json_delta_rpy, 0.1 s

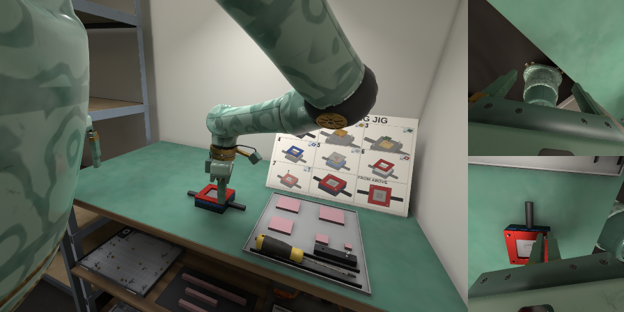R 367 -343 866, 0 1 -100, -98 21 0, 8. L 408 45 952, 0 0 -100, 0 -100 0, 110. Base. Camera -174 -303 1190, 93 -12 -35, -11 -99 5

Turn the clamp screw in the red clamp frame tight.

{"right": {"grip": 0.00}}
